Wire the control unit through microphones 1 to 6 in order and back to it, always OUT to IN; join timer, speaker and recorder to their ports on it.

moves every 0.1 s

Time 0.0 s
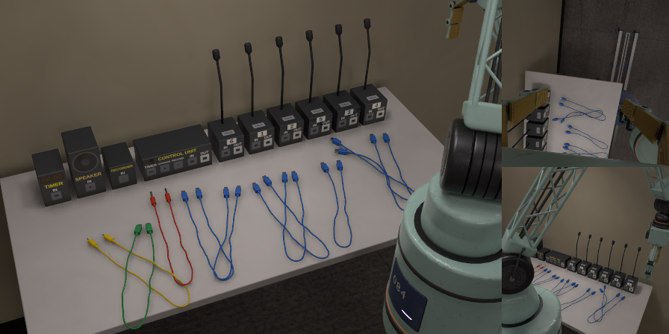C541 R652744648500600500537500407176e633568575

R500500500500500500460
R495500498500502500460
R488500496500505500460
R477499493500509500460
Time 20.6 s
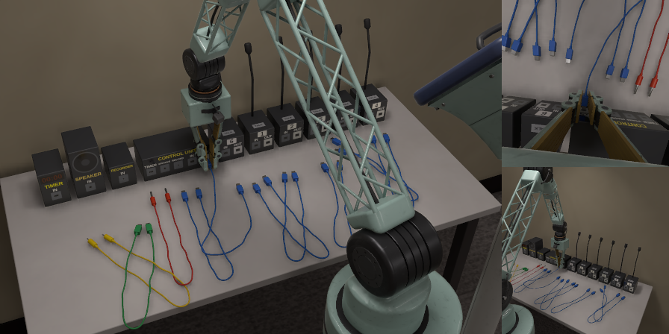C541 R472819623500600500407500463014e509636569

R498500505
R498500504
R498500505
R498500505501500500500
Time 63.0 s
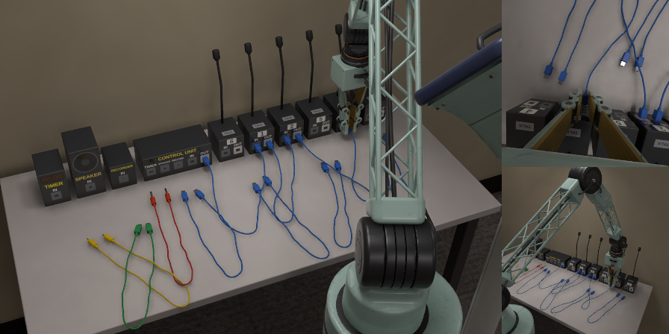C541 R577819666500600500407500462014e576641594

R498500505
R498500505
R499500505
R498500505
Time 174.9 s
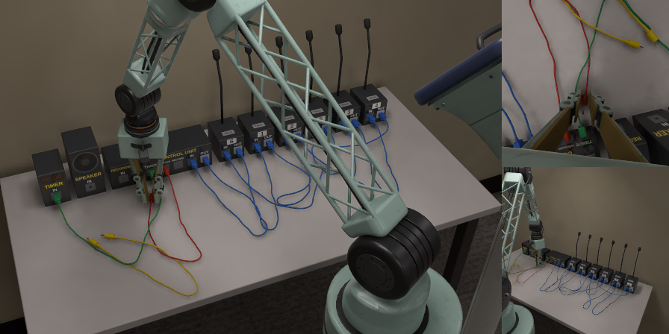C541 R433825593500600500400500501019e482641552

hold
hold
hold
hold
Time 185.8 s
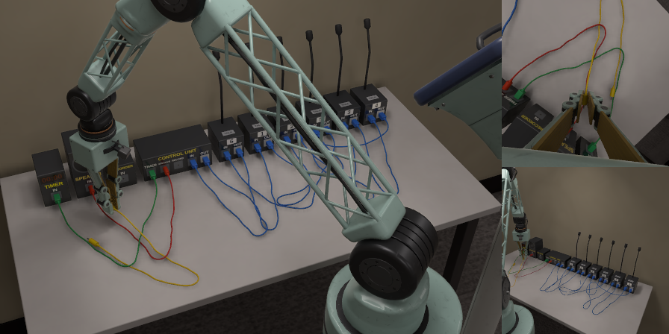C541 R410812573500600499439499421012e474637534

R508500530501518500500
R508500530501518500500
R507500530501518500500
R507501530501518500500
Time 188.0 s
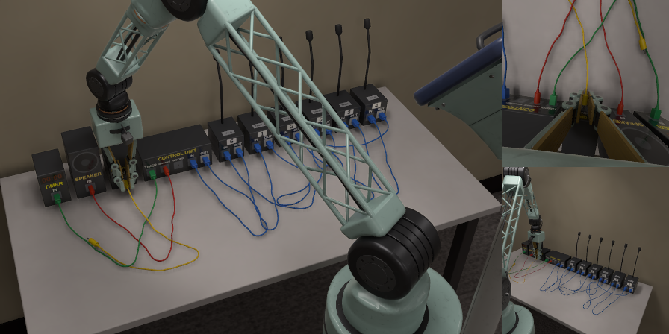C541 R415819601500600500408500462012e476646552

R497500506
R497501506501500501500
R498501505
R498501506501500501500
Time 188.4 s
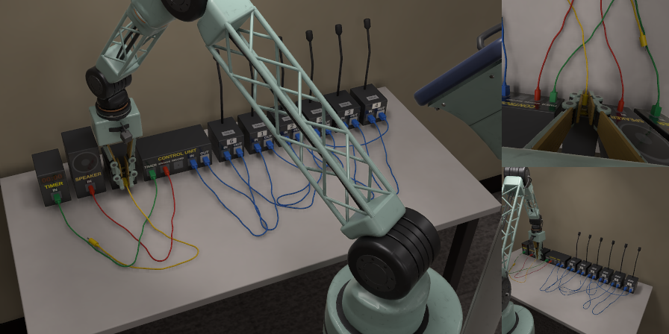C541 R414819602500600500407500462012e476647553

R497501507
R496501508502500501500
R495501509
hold
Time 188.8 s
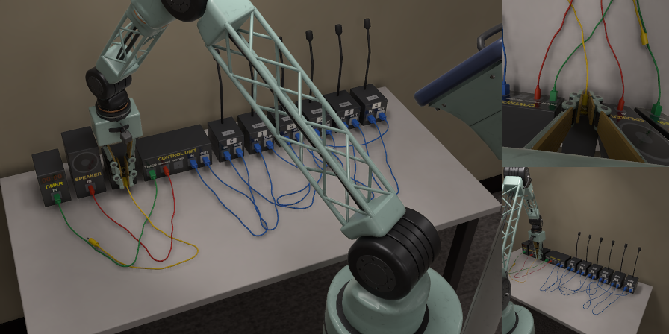C541 R414819603499600502407500462012e476647552

hold
R499500503
R500500500500500500500
R500500499
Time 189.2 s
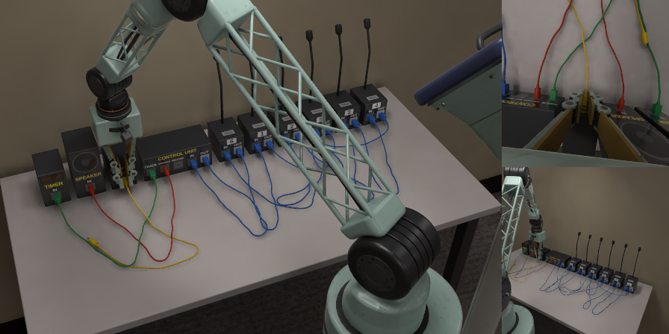C541 R414819603499600501407500462012e476647552

hold
hold
R501500500500500500519
hold
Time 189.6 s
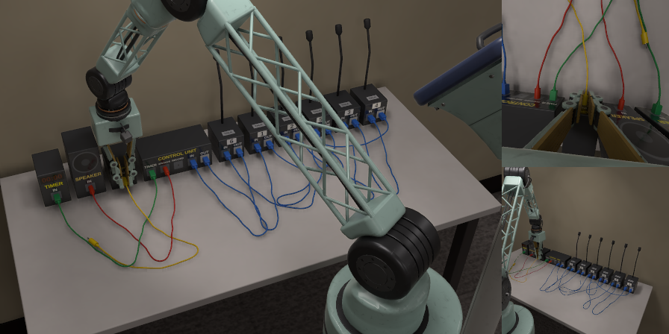C541 R414819603499600502407500462012e476647552

hold
hold
hold
hold
hold
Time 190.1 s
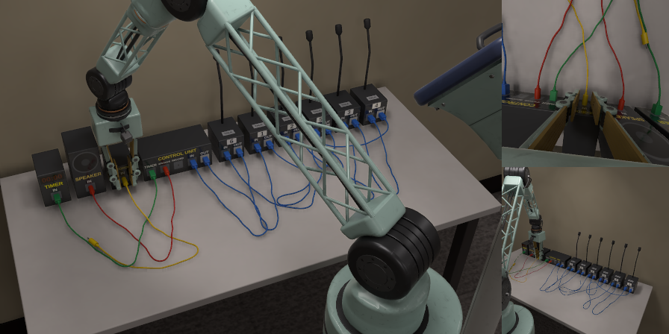C541 R414819603499600502407500462031e476647552

hold
R500493498
R500486494500500500488
R497480485500497500500
R493481475499493500500
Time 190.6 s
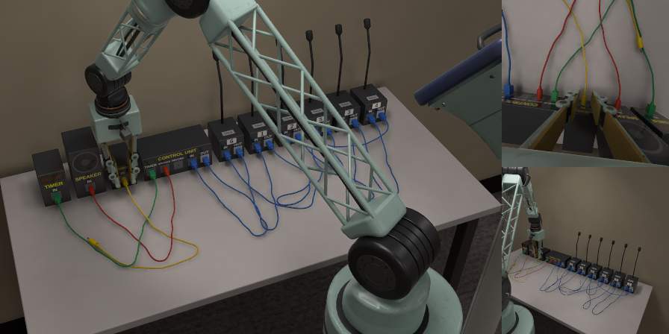C541 R413814600499600502408500461031e478643549

R487487463499489499500
R483494456499487499500
R480500452499487499500
R480500453499487500500
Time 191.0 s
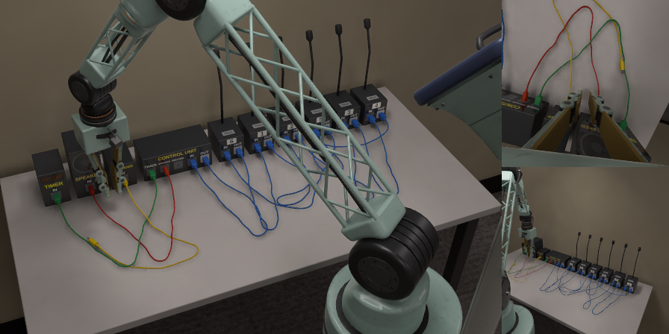C541 R407811583500600501416501446019e474639539

R480502453499487500500
R481502453499487500500
R482502457499488500500
R484501462498490500500
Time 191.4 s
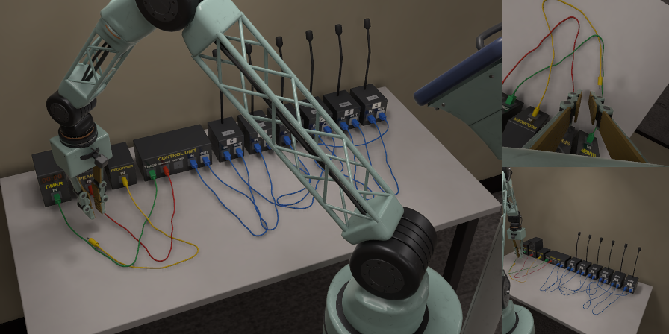C541 R399811564500600502427501431019e469638527

R488501472498493500500
R492501481498495500500
R496500491
R499500497499499501500
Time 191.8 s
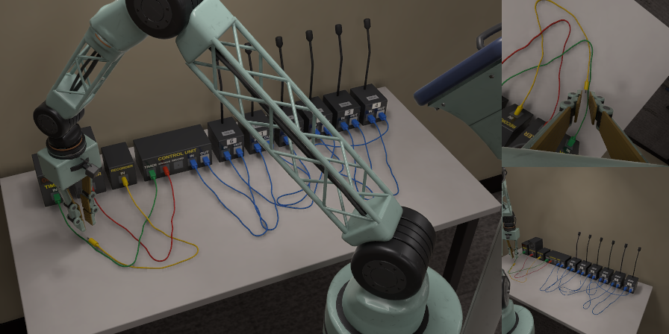C541 R395811555501600501433501426019e466639523

R500500500
hold
hold
hold
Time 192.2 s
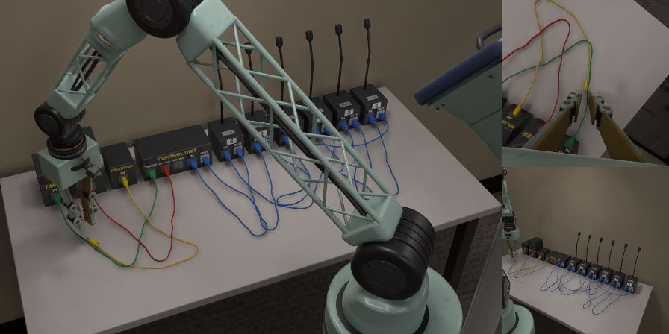C541 R395811555500600500433500425019e467638523

hold
R499500506
R497501512
R495508519
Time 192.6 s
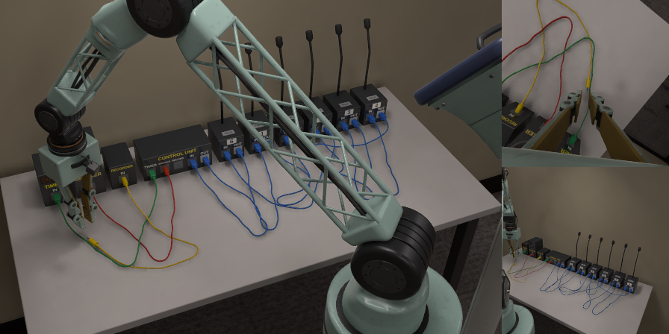C541 R394812559500600500433500425019e467639524

R495516520
R496525514500501500500
R498529505
R499526500
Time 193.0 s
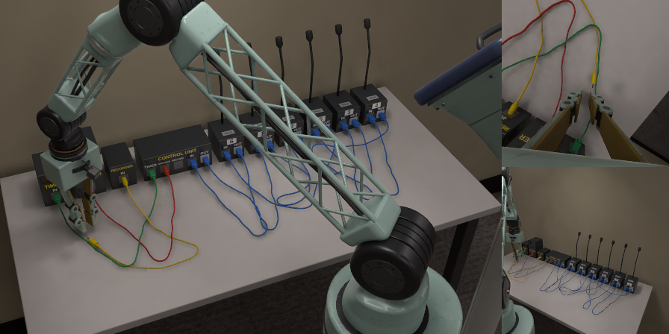C541 R393822563501600499433500426019e462647530

R500518499
R498508497
R495503494
R493500492
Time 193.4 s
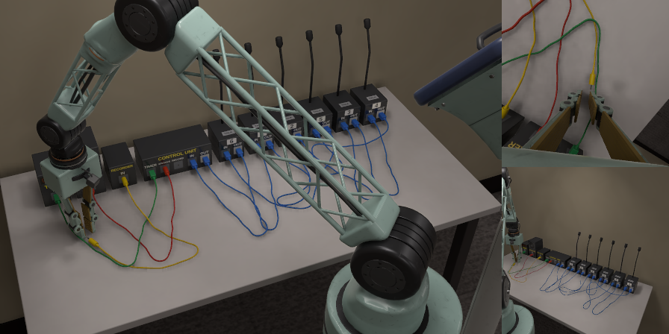C541 R392825562500600500433500426019e459649530

R493500492
R496500495
R499500497
R504500495
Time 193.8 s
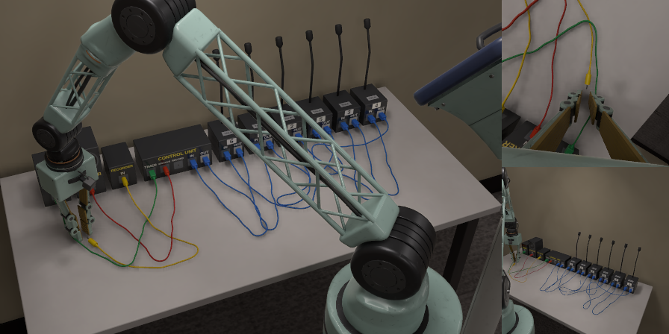C541 R390825560500600500433500426019e458650528

R509500491
R512500489
R513499490
R513500490
